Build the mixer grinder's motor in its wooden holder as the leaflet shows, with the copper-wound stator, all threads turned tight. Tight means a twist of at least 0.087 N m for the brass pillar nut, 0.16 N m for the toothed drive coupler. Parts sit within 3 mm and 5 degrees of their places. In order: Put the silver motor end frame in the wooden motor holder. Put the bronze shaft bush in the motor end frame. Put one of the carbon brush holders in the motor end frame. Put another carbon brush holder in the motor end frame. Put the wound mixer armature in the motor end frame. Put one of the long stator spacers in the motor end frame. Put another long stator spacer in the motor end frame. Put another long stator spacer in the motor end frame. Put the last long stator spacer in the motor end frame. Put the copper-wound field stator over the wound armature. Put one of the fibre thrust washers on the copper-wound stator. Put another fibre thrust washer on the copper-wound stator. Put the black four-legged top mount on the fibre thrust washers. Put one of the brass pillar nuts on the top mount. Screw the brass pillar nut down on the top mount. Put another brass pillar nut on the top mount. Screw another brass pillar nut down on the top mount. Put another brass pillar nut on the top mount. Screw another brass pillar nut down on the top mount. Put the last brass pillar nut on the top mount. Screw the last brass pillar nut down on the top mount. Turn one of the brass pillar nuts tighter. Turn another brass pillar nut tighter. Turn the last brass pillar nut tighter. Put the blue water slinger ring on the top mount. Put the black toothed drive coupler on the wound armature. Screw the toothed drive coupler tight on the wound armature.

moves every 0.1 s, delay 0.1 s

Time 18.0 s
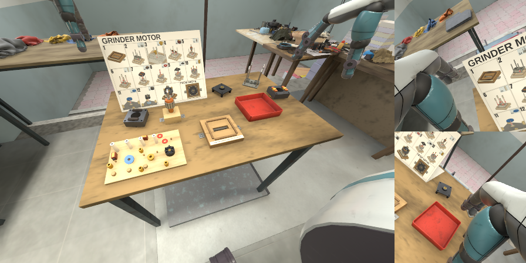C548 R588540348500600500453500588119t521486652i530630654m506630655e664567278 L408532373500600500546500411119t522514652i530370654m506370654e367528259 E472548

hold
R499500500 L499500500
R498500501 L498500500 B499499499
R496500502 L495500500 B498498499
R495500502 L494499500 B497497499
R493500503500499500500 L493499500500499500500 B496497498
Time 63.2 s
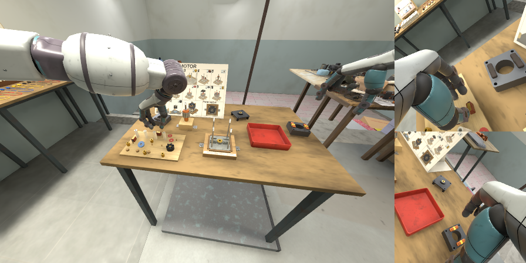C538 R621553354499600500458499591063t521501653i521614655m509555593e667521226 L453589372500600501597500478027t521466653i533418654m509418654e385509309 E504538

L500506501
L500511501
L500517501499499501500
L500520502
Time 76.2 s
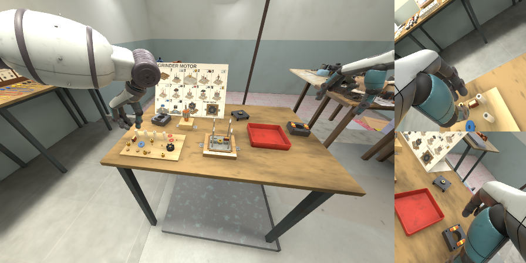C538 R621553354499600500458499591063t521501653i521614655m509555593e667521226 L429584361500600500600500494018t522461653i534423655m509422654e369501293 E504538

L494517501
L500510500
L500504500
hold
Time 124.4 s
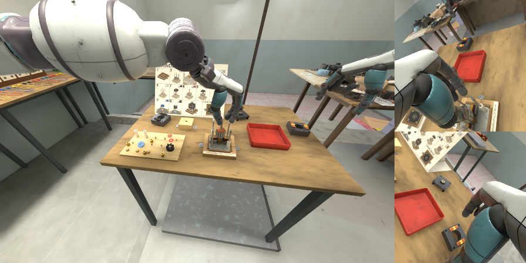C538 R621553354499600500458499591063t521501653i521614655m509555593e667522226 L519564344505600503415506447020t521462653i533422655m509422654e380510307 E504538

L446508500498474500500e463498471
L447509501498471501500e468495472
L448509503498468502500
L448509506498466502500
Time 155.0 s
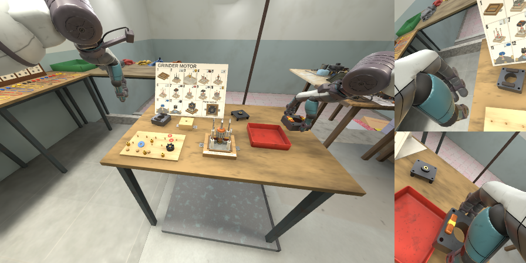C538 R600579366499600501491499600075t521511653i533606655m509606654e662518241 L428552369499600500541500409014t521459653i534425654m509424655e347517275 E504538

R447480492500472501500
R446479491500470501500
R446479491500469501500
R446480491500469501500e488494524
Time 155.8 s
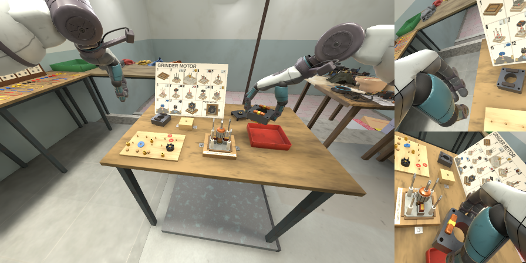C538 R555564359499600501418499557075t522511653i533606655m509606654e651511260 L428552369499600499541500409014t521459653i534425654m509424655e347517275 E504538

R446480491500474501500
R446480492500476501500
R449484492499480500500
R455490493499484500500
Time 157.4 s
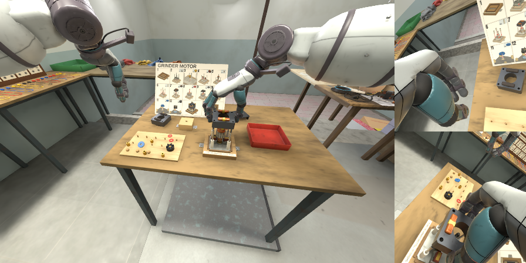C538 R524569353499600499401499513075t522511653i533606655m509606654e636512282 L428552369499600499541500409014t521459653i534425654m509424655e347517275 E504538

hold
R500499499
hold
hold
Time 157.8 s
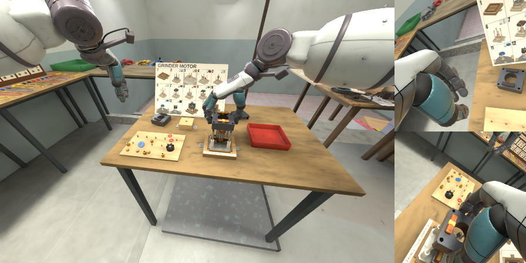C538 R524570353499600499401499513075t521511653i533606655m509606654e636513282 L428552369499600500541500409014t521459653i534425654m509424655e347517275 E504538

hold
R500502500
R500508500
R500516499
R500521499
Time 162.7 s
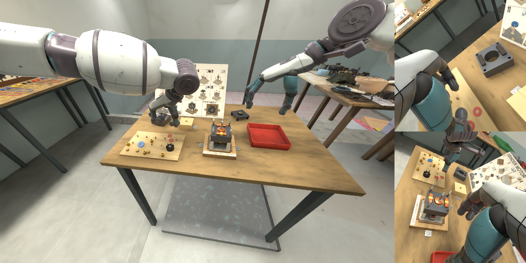C538 R566557353498600499417499555087t521504653i533612655m509612655e657513250 L465591369499600500597501474022t524473633i525414635m508445593e394508314 E504538

R555496501500520499500 L501512500500498500500t500498500i500502500m500500499e502506503
R554495500500519499500 Lt500499500i500501500m501500500e500503501
R555497500500518499500 L500502500
R556496500500517499500 Lt500499500i500499500m500500501
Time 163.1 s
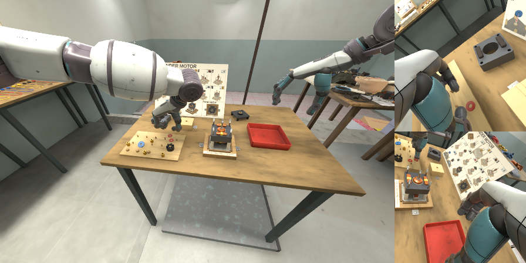C538 R589555354498600499436499577087t521504653i533612655m509612655e663517237 L466595369499600500597500477020t524470633i525416635m509445592e395509315 E504538

R555496501501516499500 Lt500498500
R553496501501513499500
R549497500500510499500
R537498500500507499500
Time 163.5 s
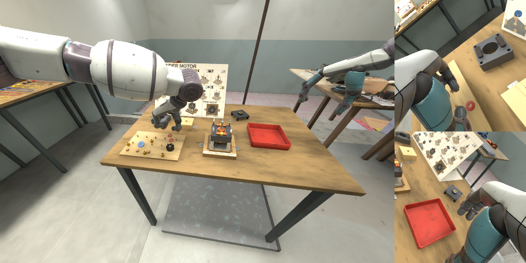C538 R612553354498600500454499589087t521504653i533612655m509612655e666521227 L466595369499600500597500477019t524469633i525415635m508445593e395509315 E504538

R523499501500504499500
R511499501
hold
hold
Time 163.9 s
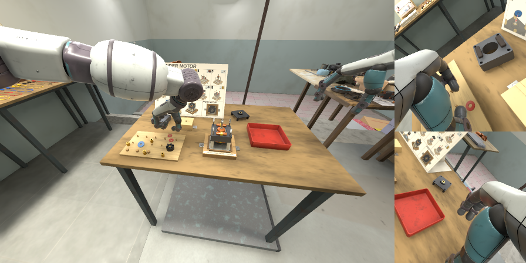C538 R621553354498600500458499591087t521504653i533612655m509612655e667521226 L466595369499600500597501477018t524469633i525415635m508445593e395509315 E504538

hold
L500506500
L500512501
L500519502
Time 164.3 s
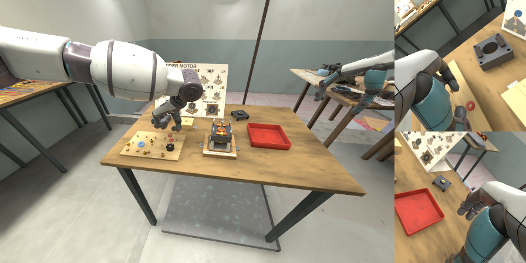C538 R621553354499600500458499591087t521504653i533612655m509612655e667521226 L466596369499600499597501477018t524469633i525415635m508445593e395511315 E504538

L501521503501500500500
L500518501e503506503
L500512500
L500505500
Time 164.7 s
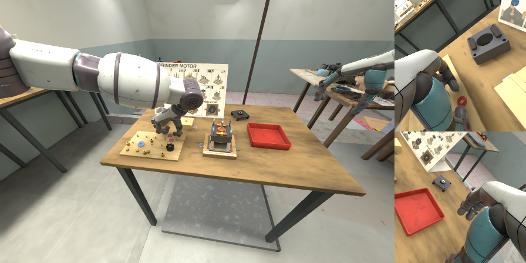C538 R621553354499600500458499591087t521504653i533612655m509612655e667521226 L466604370499600500597501477018t524469633i525415635m508445593e397514316 E504538

hold
hold
Lt500499500i500501500
R500500500 Lt500495500i500504500
hold
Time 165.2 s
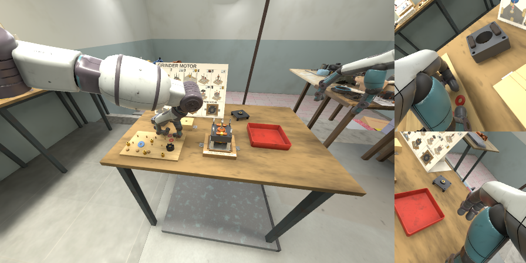C538 R621553354499600500458499591087t521504653i533612655m509612655e667521226 L466605370499600500597501477018t524469633i525415635m508445593e397514317 E504538

Li500504501
Lt500498500i500504501
Li500504501
Lt500499500i501505500
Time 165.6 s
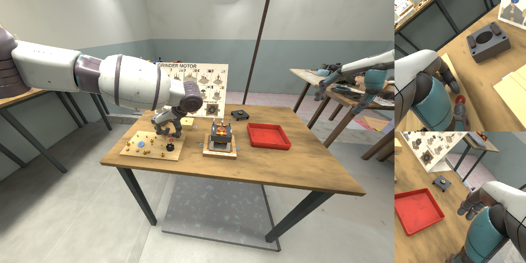C538 R621553354499600500458499591087t521504653i533612655m509612655e667521226 L466605370499600500597501477010t524464633i526421635m508445593e397514317 E504538

Lt500498500i501505500
Lt500497500i501505500
Lt500497500i500504500
Lt500496500i500504501
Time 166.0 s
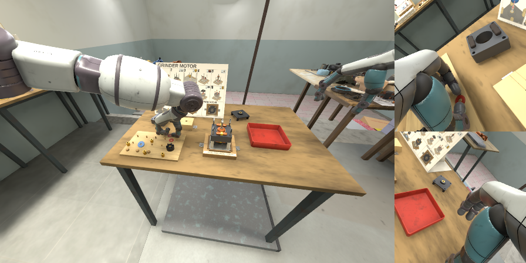C538 R621553354499600500458499591087t521504653i533612655m509612655e667521226 L466605370499600500597501477005t524461633i527426635m508445593e397514317 E504538

Lt500499500i500501501
Lt500499499i500501500m500500499
Lt500498498i500502498m500501496
hold
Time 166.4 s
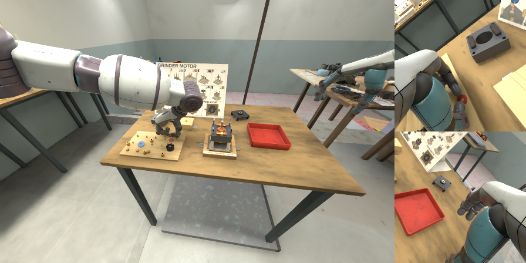C538 R621553354499600500458499591087t521504653i533612655m509612655e667521226 L466605370499600500597501477004t524461633i527427635m508446592e397514317 E504538

Lt501496499i501504499m500500496
Lm500500496
Lm500500496
Lm500500496
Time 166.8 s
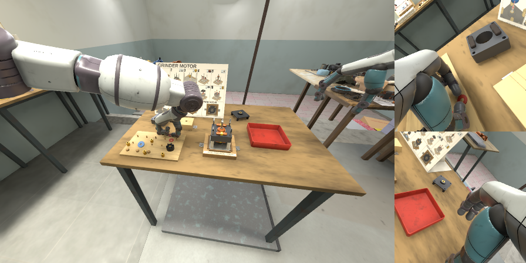C538 R621553354499600500458499591087t521504653i533612655m509612655e667521226 L466605370499600500597501477004t524461634i527427635m508446586e397514317 E504538

L500500500t500495498m500500496
L500494500
L502485500m500499497
L509472498500499500500t500496498
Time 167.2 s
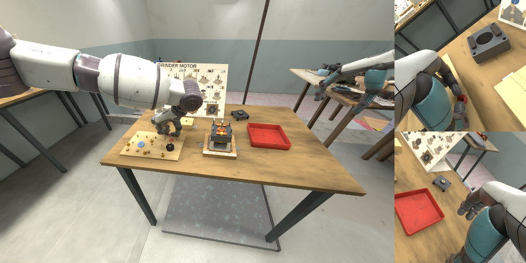C538 R621553354499600500458499591087t521504653i533612655m509612655e667521226 L466602370499600500597501477004t524461634i527427636m508446582e396513316 E504538

L519463494t500497499i500503499m500499500e512482500
L532463490500498500500m500500502e523478503
L542468488i500503498m500500503e537466503
Re500503501 L546472487499498500500e542468504
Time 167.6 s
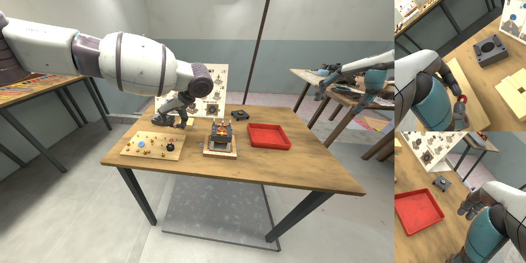C538 R621553354499600500458499591087t521504653i533612655m509612655e667521226 L479588366500600501598500479004t524461634i527427636m508445583e406503317 E504538

L547471487499497500500i501504498e540477504
L547471486e542475501
L546471486500498500500t501496498i501504498m500500499e544470497
L546471485500497500500m500500498e545473496
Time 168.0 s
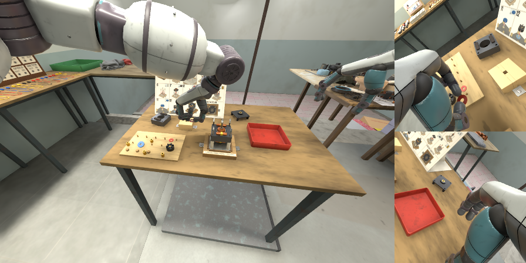C538 R621553354499600500458499591087t521504653i533612655m509612655e667522226 L498575360500600501598501483004t524461634i527427636m508445584e424491317 E504538

L546472486
L545473487499498500500t500496498m500500498
L542478488
L533491491500499500500
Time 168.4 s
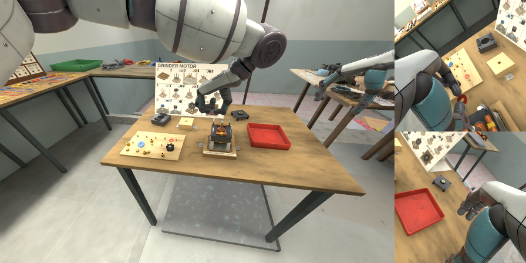C538 R621553354499600500458499591087t521504653i533612655m509612655e667522226 L517564355499600500599501486004t524461634i527427636m508445582e440486316 E504538

L523505493e521501501
L511515496e512504502
L503517499t500497498i500503498
L500512500t500497499m500500502
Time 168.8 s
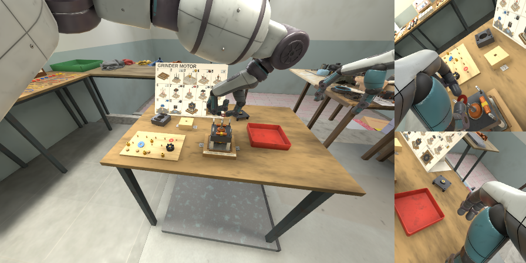C538 R621553354499600500458499591087t521504653i533612655m509612655e667522226 L523568353499600500599501486004t524461634i527427636m508445582e447487317 E504538

L500504500500500499500
Lm500500503
L500499500
L500500500
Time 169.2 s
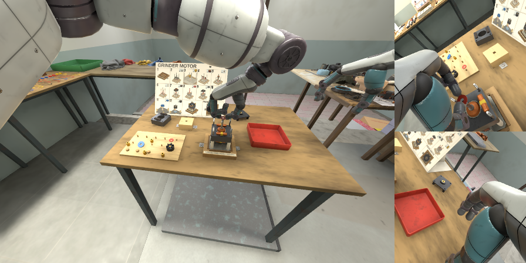C538 R621553354499600500458499591087t521504653i533612655m509612655e667522226 L523569353500600500599500486005t524461634i527427635m508445584e446488318 E504538

L500503500
L500505499
L500506499
L500505499
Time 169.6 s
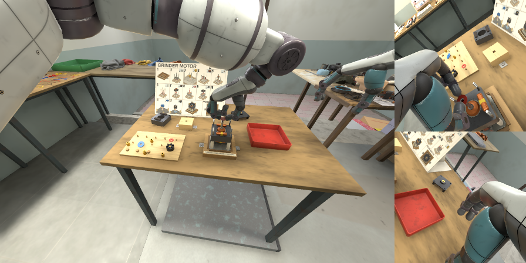C538 R621553354499600500458499591087t521504653i533612655m509612655e667522226 L523571352500600500599500486005t524461634i527427635m508445585e446488318 E504538

L500504500
hold
hold
hold
L500503500
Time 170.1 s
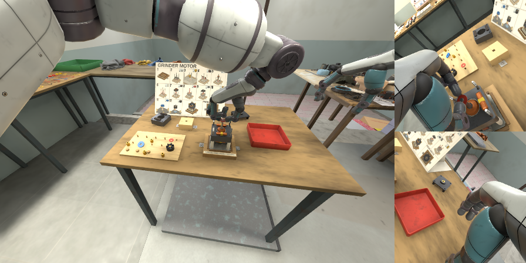C538 R621553354499600500458499591087t521504653i533612655m509612655e667522226 L523572352500600500599500486005t524461634i527427635m508445585e446489318 E504538

L500508500
L500514500
L500517500
L500516500
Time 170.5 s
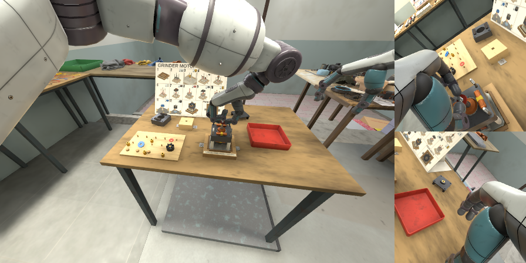C538 R621553354499600500458499591087t521504653i533612655m509612655e667522226 L523577352500600500599500486004t524461634i527428635m508445585e447492320 E504538

L500510500t500498499i500502500
L500504500t500499500i500501500
Lt500501500i500500499
Li500499499
